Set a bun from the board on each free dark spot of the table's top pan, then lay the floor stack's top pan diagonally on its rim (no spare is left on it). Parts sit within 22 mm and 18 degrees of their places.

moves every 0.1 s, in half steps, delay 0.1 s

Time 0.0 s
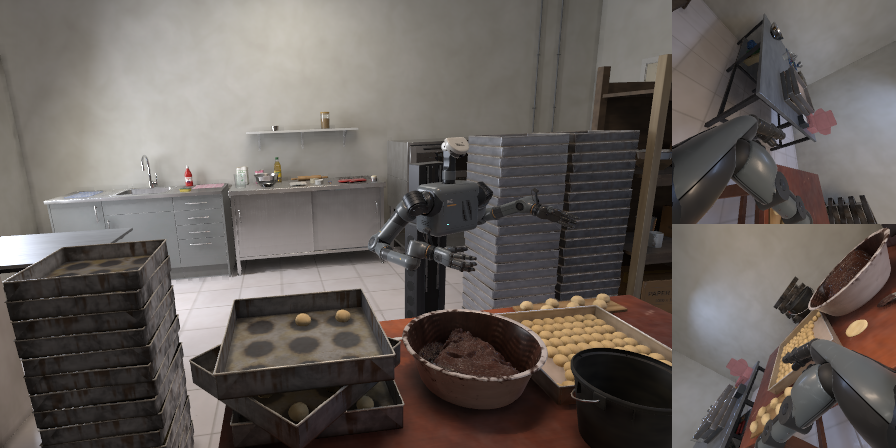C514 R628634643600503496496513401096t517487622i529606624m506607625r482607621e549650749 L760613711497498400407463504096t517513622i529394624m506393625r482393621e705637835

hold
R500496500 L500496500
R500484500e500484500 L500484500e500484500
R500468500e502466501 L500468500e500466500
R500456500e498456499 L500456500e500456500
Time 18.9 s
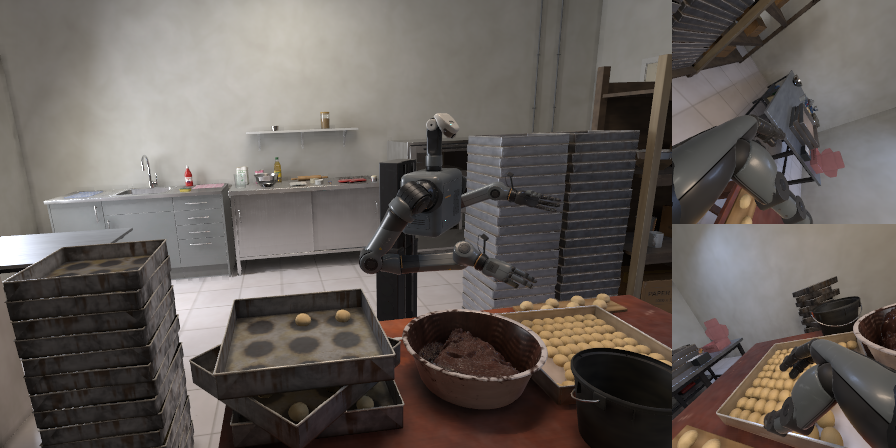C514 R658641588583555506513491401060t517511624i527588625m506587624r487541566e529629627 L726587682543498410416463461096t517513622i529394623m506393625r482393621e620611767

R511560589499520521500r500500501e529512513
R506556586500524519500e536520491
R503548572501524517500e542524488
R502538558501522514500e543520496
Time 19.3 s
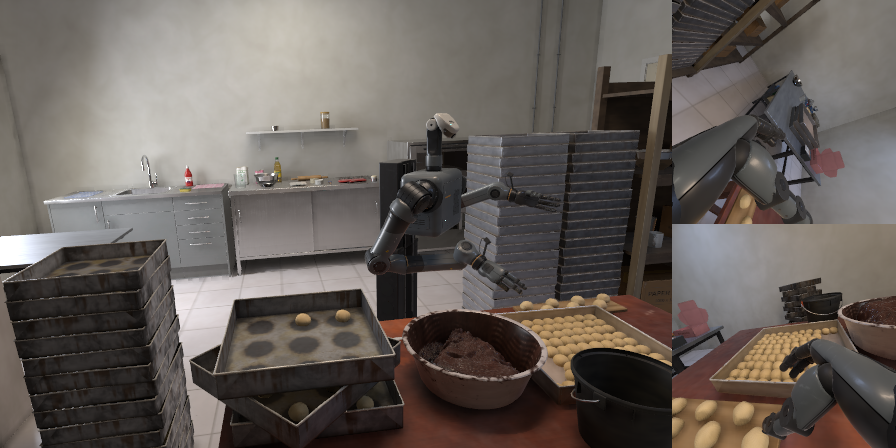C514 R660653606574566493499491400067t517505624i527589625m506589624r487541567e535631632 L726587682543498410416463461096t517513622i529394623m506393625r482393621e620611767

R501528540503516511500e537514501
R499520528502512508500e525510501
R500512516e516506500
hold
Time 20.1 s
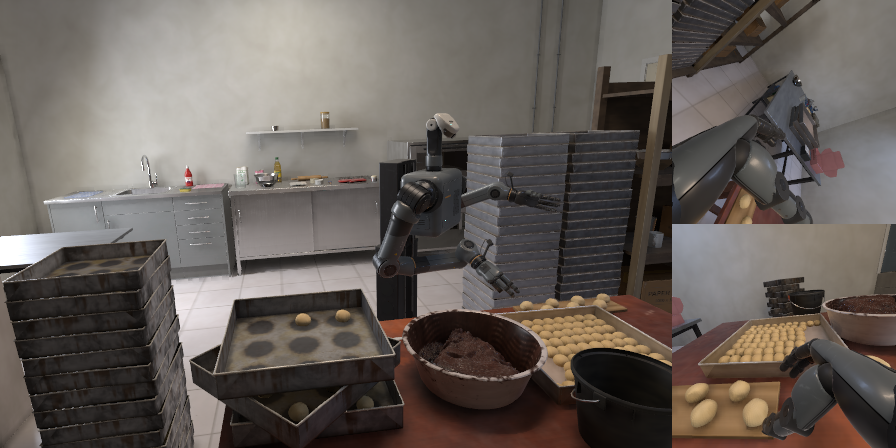C514 R660659615568572485487491401068t517505624i527589625m506589624r487541567e543635632 L726587682543498410416463461096t517513622i529394623m506393625r482393621e620611767

R537532501502502501500e545520472
R555544498e559520480
R557544495e558514493
R545538495
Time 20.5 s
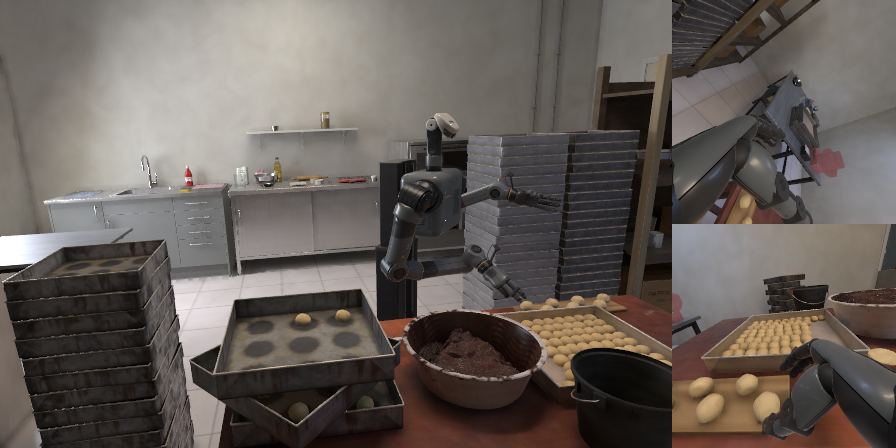C514 R668666614567572484486491401068t517505624i527589625m506589624r487541567e551638629 L726587682543498410416463461096t517513622i529394623m506393625r482393621e620611767

R528532496
R514522497
R504510498
hold
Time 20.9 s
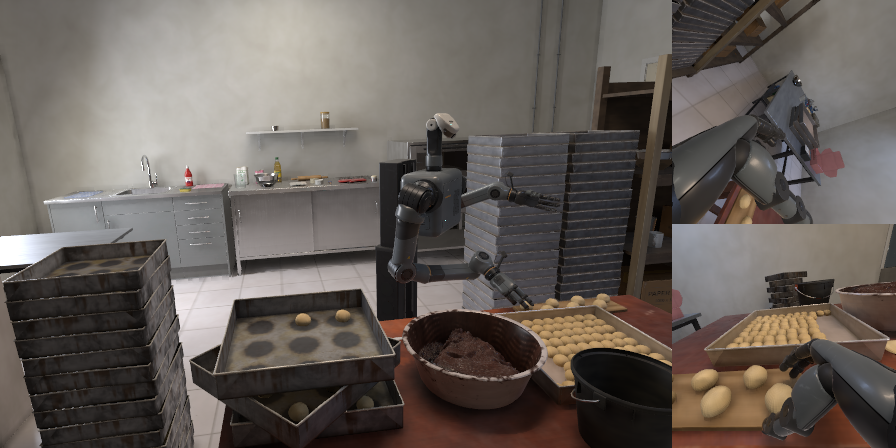C514 R674672614567572485486492401068t517505624i527589625m506589624r487541567e558639628 L726587682543498410416463461096t517513622i529394623m506393625r482393621e620611767

hold
hold
R500502500501500498500
R502506501
R502510501
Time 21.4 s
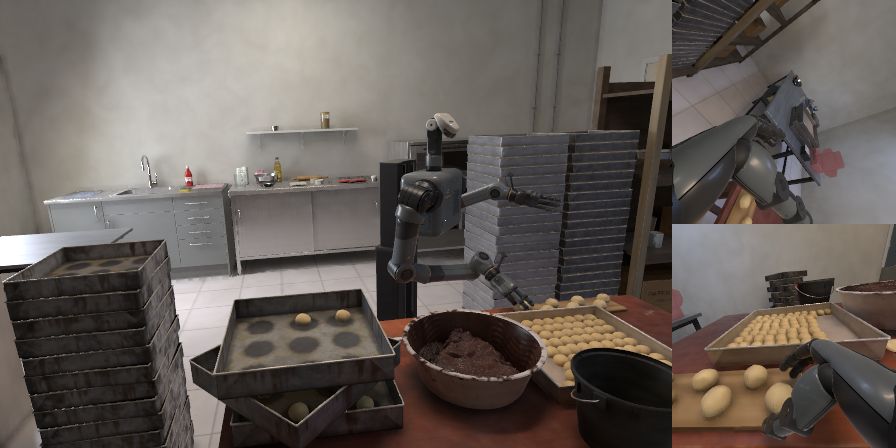C514 R674672614568572485487492401068t517505624i527589625m506589624r487541567e558639628 L726587682543498410416463461096t517513622i529394623m506393625r482393621e620611767

R502510501
R500510500
R500510500
R500510500
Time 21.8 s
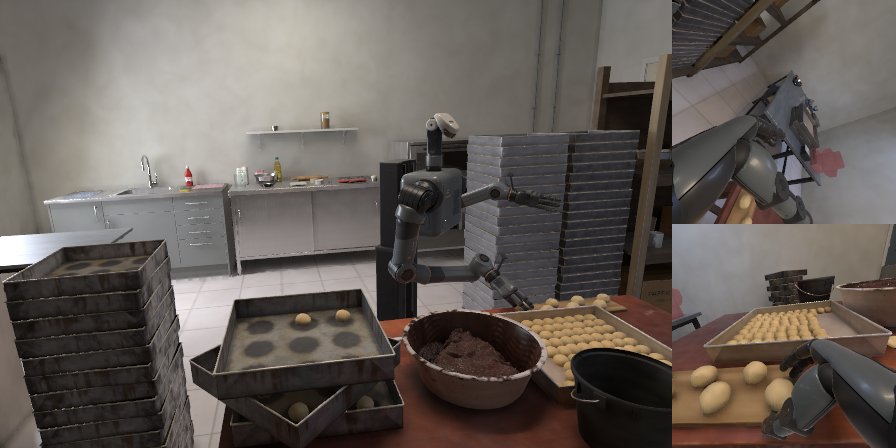C514 R674675614568572485486492401068t517505624i527589625m506589624r487541567e559640628 L726587682543498410416463461096t517513622i529394623m506393625r482393621e620611767

R500510500
R500500500
hold
hold
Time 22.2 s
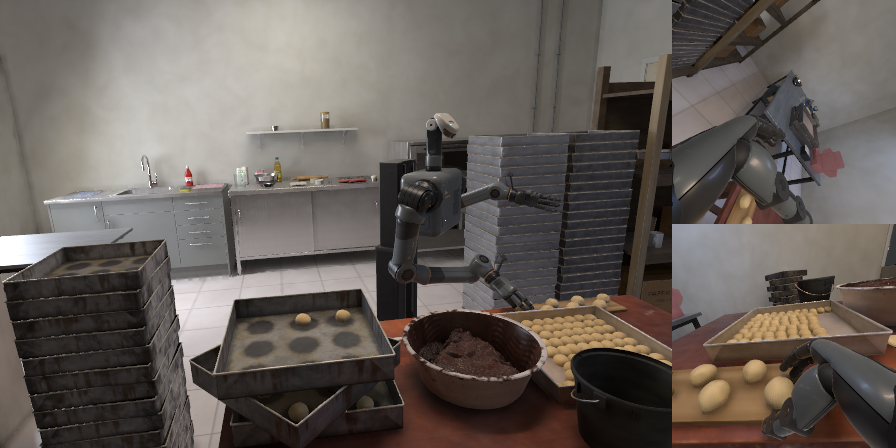C514 R674675614568572485486492401068t517505624i527589625m506589624r487541567e559640627 L726587682543498410416463461096t517513622i529394623m506393625r482393621e620610767

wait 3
R499498497i500499499m500497500
R500496496t500506499i499494499m500492500
Rt500510499i499489500m500488500
Rt500510499i499487500m500488500
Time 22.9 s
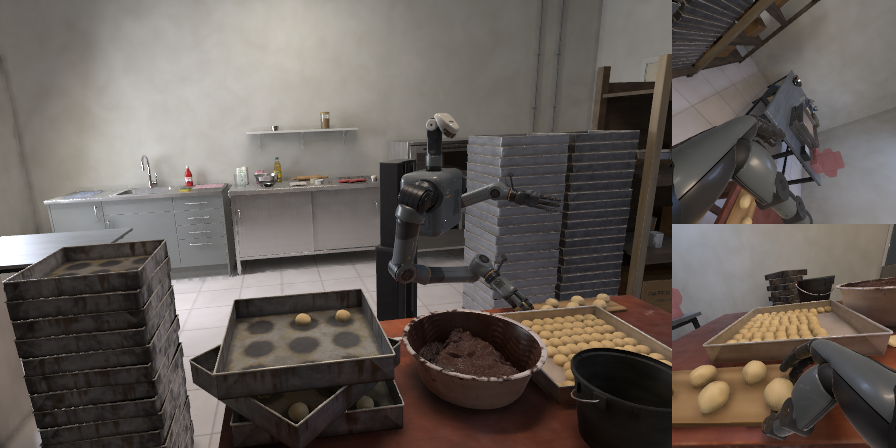C514 R674675614568572485486492401063t517506624i527586624m506586624r487541567e559640627 L726587682543498410416463461096t517513622i529394623m506393625r482393621e620611767

Rt500511500i499489500m500490500
R500500500497498501500t500508500i500495500m500495500
Rt500502500i500497500m500497500
R500500500497498501500t500503500
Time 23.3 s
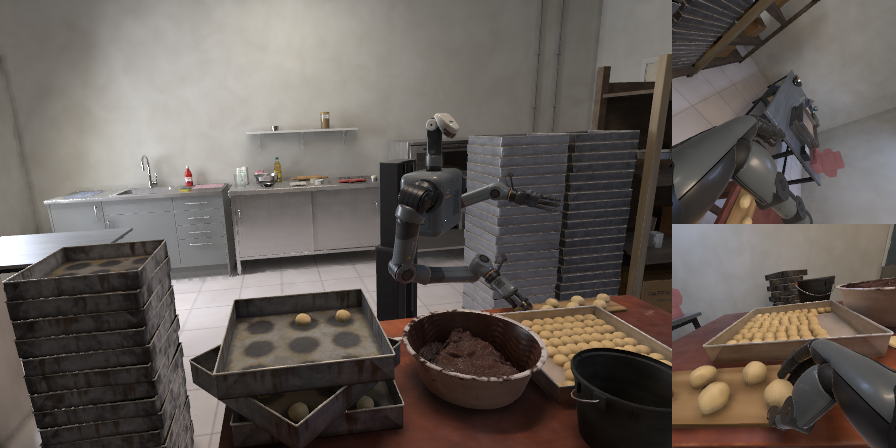C514 R674675613568572485487491401038t517519623i526573624m506574625r487541567e559640627 L726587682543498410416463461096t517513622i529394623m506393625r482393621e620611767

R500500500497498501500t500504500i500498500m500497500
R500500500497496501500t501517497i499492499m500491498r500500498
Rt502529492i499485497m500485495r500500497
R500500500497496501500t502524493
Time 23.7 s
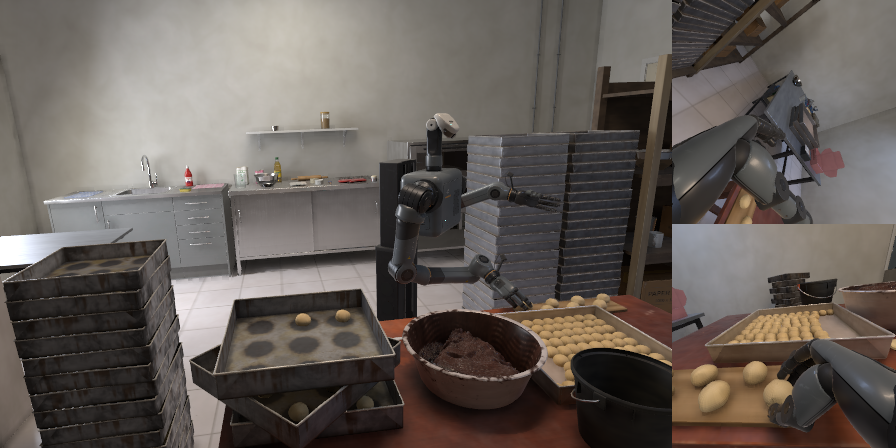C514 R674675613568572485489489401032t517523623i526571624m506571624r487541566e558640626 L726587682543498410416463461096t517513622i529394623m506393625r482393621e620611767

Rt501512497i499492498m500492498r500500497
R500500500497498501500t500504500i500496500m500496500r500500497
R500496500t500501501i500497500m500497501r500500497
R500490500t500501500m500497500r500500497
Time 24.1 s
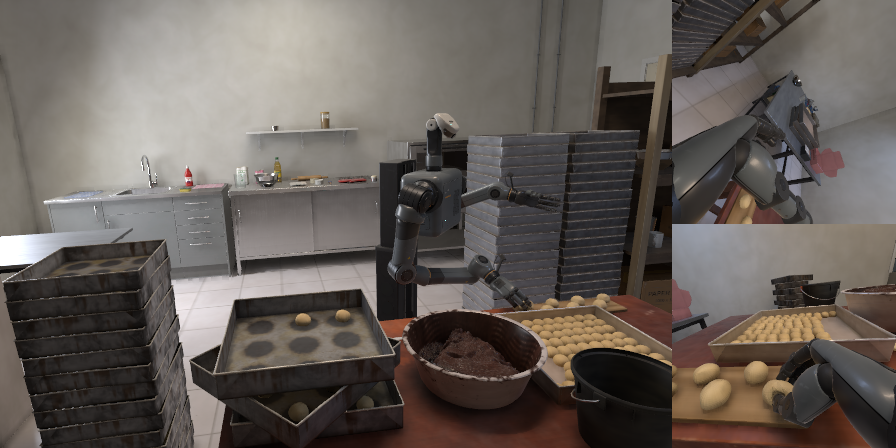C514 R674675613568572485491487401016t517532622i525565624m506564623r487541562e558640626 L726587682543498410416463461096t517513622i529394623m506393625r482393621e620611767

R501478498503502499500t500502500
R501464498505504499500t500502500r500501498
R500454500505506499500t500502500i500498500m500498500r500501500
R500452500503506499500t500502500r500500502e506500501
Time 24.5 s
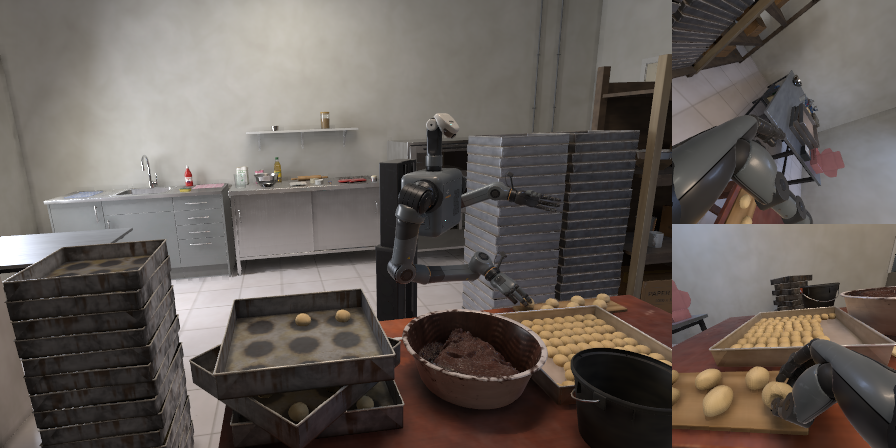C514 R674670613568572485490489401020t517528623i525564624m506564624r487541559e558640627 L726587682543498410416463461096t517513622i529394623m506393625r482393621e620611767

R500470500503504499500r500500503e507502493
R498490499r500499503
Rr500500503
hold
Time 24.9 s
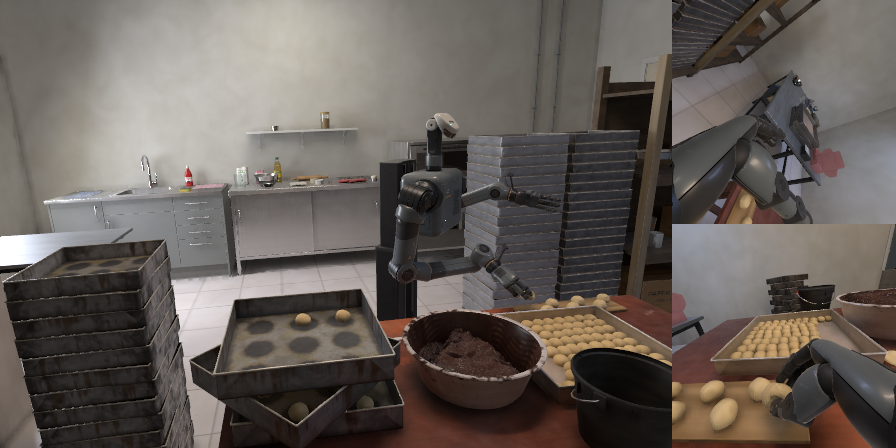C514 R674664613568572485487492401021t516527624i525564625m506564625r487541562e559640627 L726587682543498410416463461096t517513622i529394623m506393625r482393621e620611767

R498498496r500500502
R486488473499508497500t500502500e496504472
R472476446498516496500e489504456
R460468427499520495500r500500501e484500446
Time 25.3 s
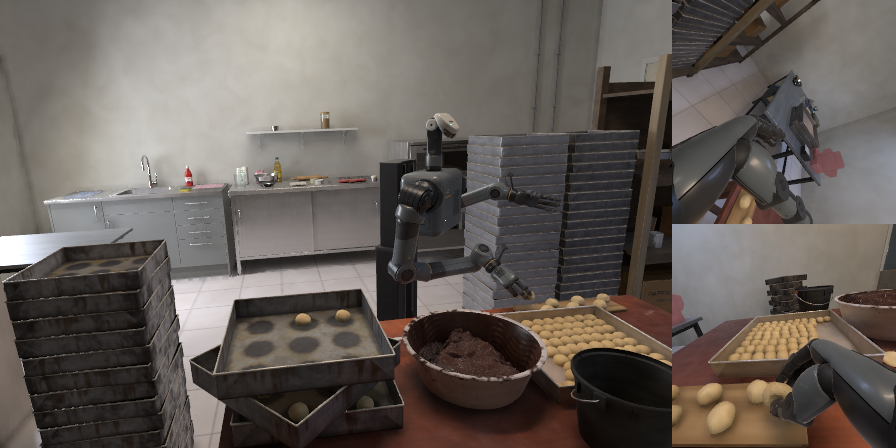C514 R674663612568572484486492401021t516527624i525564625m506564625r487541564e558640625 L726587682543498410416463461096t517513622i529394623m506393625r482393621e620611767

R453464415497524493500e479498454
R450462413497526493500t501503499e476496474
R449462415497526493500i500498500m500498500e474494489
R447462414497528493500e474494505
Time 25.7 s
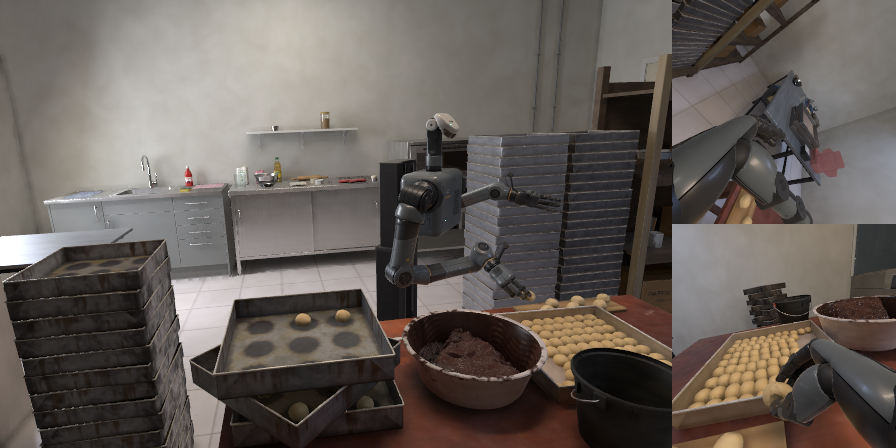C514 R664655593567568471468491406021t516526624i525564625m506564625r487541565e553640616 L726587682543498410416463461096t517513622i529394623m506393625r482393621e620611767

R445462413496528495500e478494510
R444462415496528495500
R441462417496528495500
R440464419495528497500
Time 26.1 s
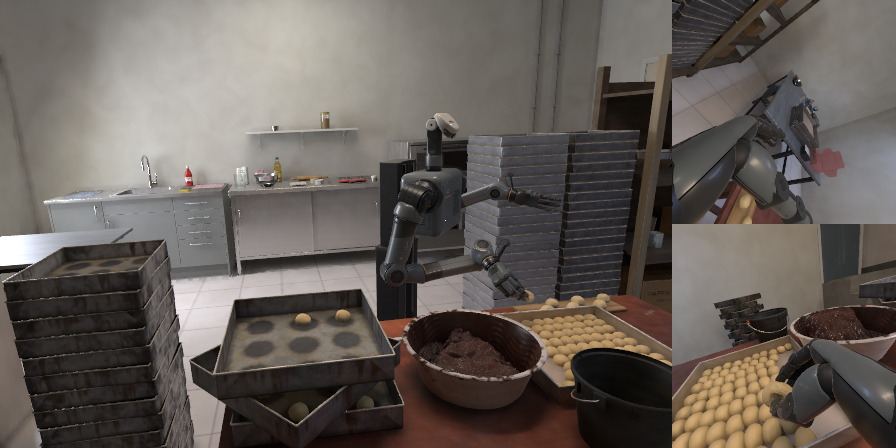C514 R652646574563564456450491414020t517526624i525563625m506563625r487541565e548638616 L726587682543498410416463461096t517513622i529394623m506393625r482393621e620610767

R438466420495528497500e489496491
R435466423495528497500e490496489
R431466425497528498500e490498494
R428468430497528498500e492498498
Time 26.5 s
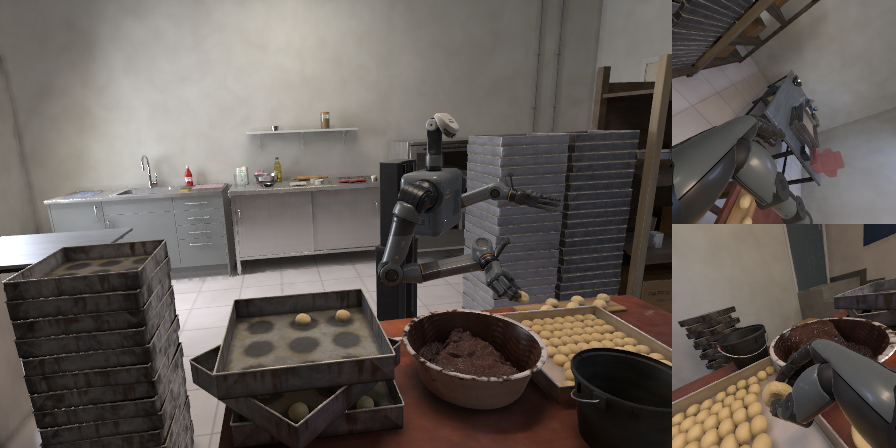C514 R640640558556561444435490425020t517526624i525563625m506563625r487541565e545637615 L726587682543498410416463461096t517513622i529394623m506393625r482393621e620610767

R423468434497530498500e491496499
R418470438497530501500e491496499
R415472443497530501500e491496499
R409474449498530499500e489496503
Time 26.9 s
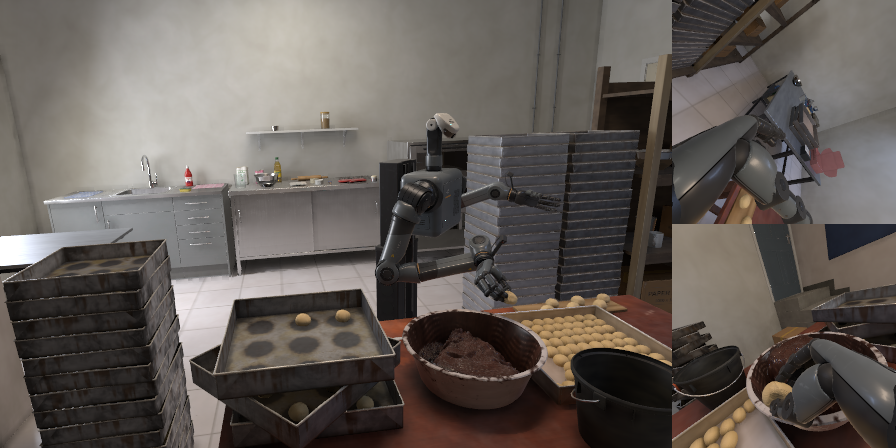C514 R621632541541560431419490442020t517526624i525563625m506563625r487541565e543636615 L726587682543498410416463461096t517513622i529394623m506393625r482393621e620610767

R408476455500530500500e490496505
R405476461499530502500e489496507
R401478466499530502500e496498518
R399482474502530501500e497498524
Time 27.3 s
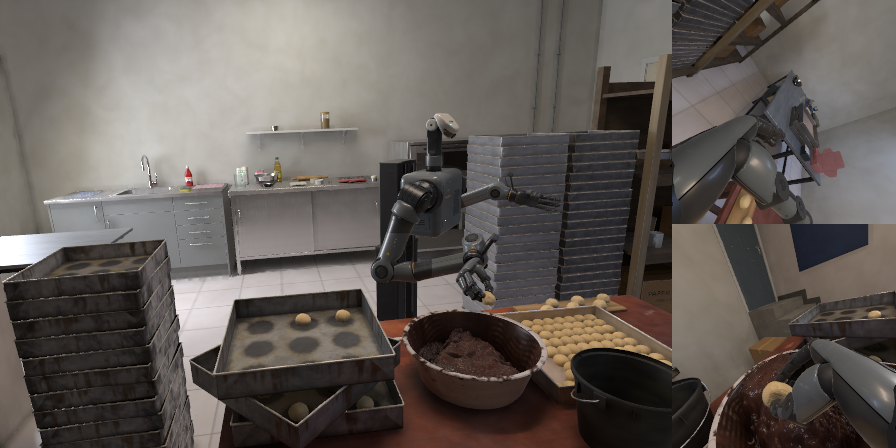C514 R603627531528559424409490459020t517527624i525563625m506563625r487541565e540635616 L726587682543498410416463461096t517513622i529394623m506393625r482393621e620611767

R399484478502530501500e493496519
R396486483502530501500e487492513
R394488485502530501500e486492512
R392488488502528501500e487492513
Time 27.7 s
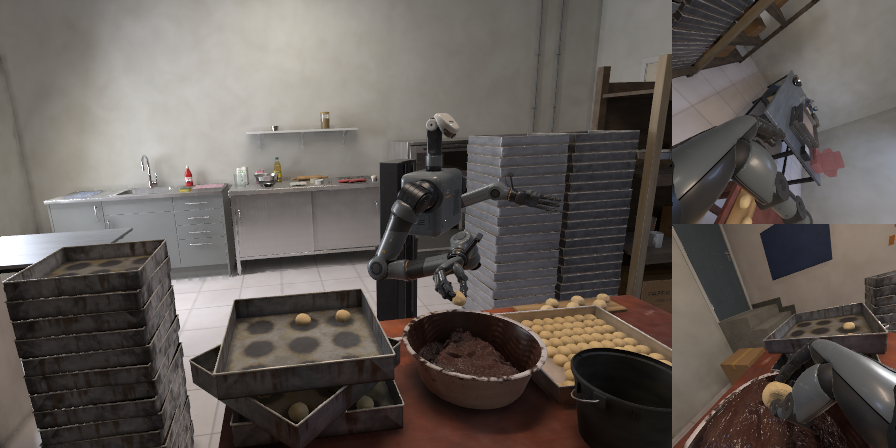C514 R581623525510560421403490480020t517527624i525563625m506563625r487541565e538634620 L726587682543498410416463461096t517513622i529394623m506393625r482393621e620610767

R396488490502528501500e488494512
R394490494502528501500e489494510
R394492494502528501500e489494507
R393494495502528501500e490494505
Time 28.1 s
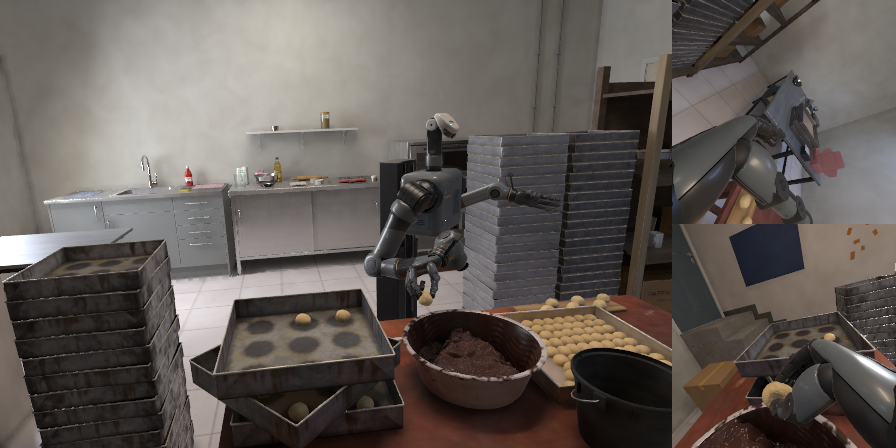C514 R554620523492562422401490502020t517527624i525563625m506563625r487541565e535633623 L726587682543498410416463461096t517513622i529394623m506393625r482393621e620611767

R393494498503528499500e489492503
R396494498503526499500e489494498
R402494499502524501500e489494495
R416496500502522501500e490496494
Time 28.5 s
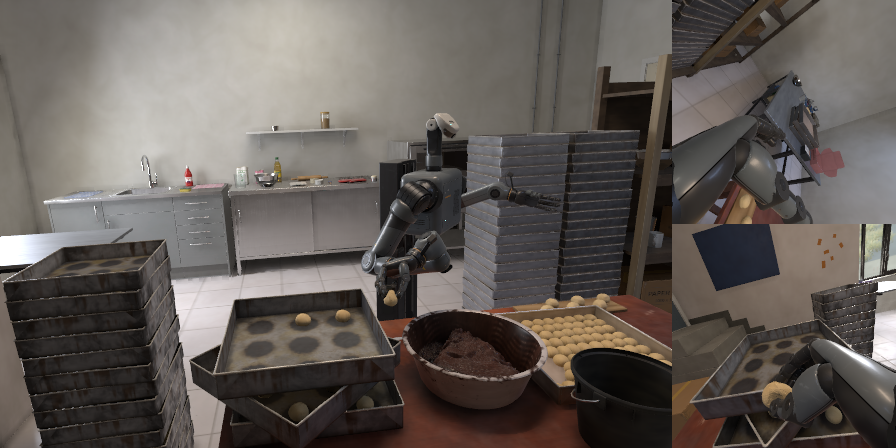C514 R533619522479563425402490520020t517527624i525563625m506563625r487541565e532631624 L726587682543498410416463461096t517513622i529394623m506393625r482393621e620611767

R430498499502518501500e493496493
R449498499502514501500e495496492
R465498500500510500500e495498492
R484498500500504500500e498498496
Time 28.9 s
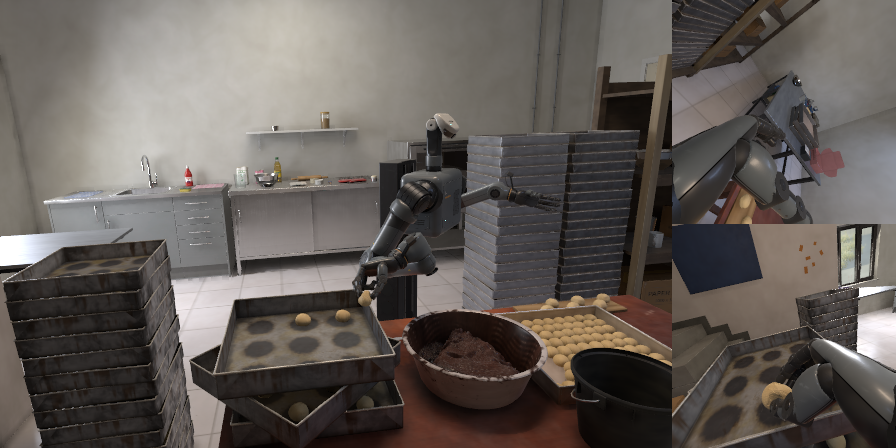C514 R515618522468564430406490534020t517527624i525563625m506563625r487541565e530630623 L726587682543498410416463461096t517513622i529394623m506393625r482393621e620610767

hold
R500498500
hold
R495500497500498500500
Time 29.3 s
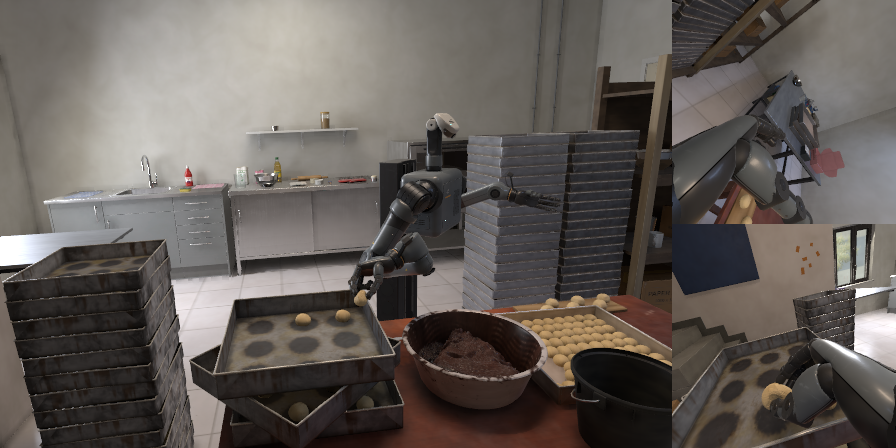C514 R512618522466564431407490536020t517527624i525563625m506563625r487541565e530630622 L726587682543498410416463461096t517513622i529394623m506393625r482393621e620610767

R474500484500488500500
R448500466499478502500
R426500452497470501500e458468526
R412500444497464501500e450460524
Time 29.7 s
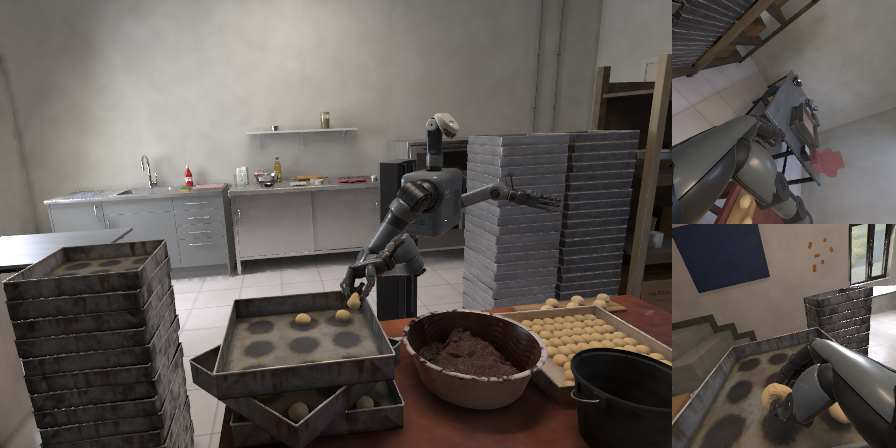C514 R507618518471564429405489529020t517527624i525563625m506563625r487541565e527628624 L726587682543498410416463461096t517513622i529394623m506393625r482393621e620610767

R405500440500464500500e452460510
R406500438500470500500e453460492
R408498437503478499500e455460470
R408500437507488500500e459462452
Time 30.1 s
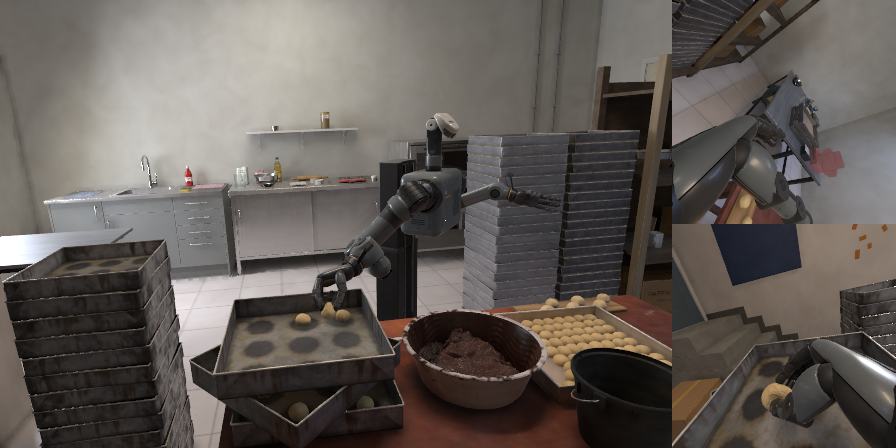C514 R485619503492564424401490503020t517527624i525563625m506563625r487541565e517619626 L726587682543498410416463461096t517513622i529394623m506393625r482393621e620610767

R408508437507496500500e468466438
R409516438507502500500e476470432
R414528438507504500500e485474428
R415538439507504500500
